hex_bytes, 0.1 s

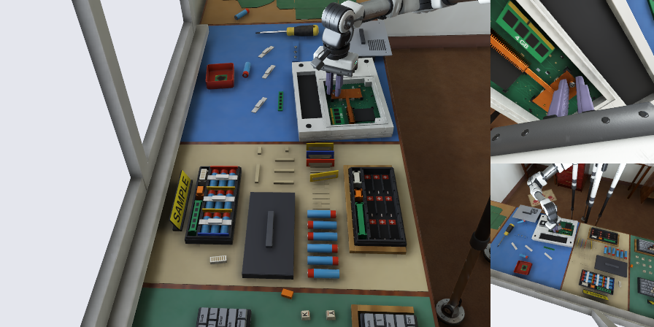R 183 877 1186, 0 100 -1, -87 0 49, 13. Base. Camera 1679, -5 69 72, 100 8 0

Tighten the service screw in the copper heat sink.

7FB7FC8007F77F5567E0B800800800
